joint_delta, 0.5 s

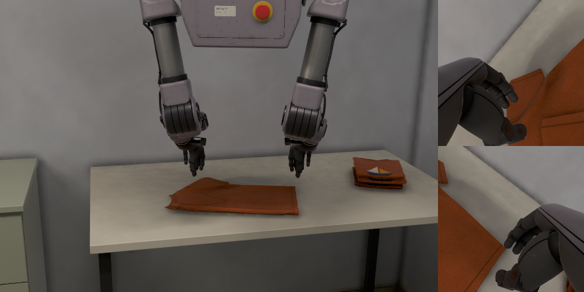R joints -15 -11 95 5 -39 -21, 396 -176 105, 10 3 -99, 97 22 10, 33, tips 15 23 124, 23 71 125, 5 71 125, -13 71 121, -33 71 109. L joints -14 -11 92 5 -37 -22, 401 167 95, 11 -4 -99, -97 21 -11, 33, tips 15 -23 125, 23 -71 125, 5 -71 125, -13 -70 122, -33 -71 109. Torso joints 699. Base. Camera -1452 -67 730, 96 8 -28, 9 -100 1

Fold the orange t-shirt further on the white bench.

R559514417523514520492t500509499i500497500m500498500r500499500l500499500 L593506404486490558495t500499500i500501500m500501500r500501500l500501500 B500500500
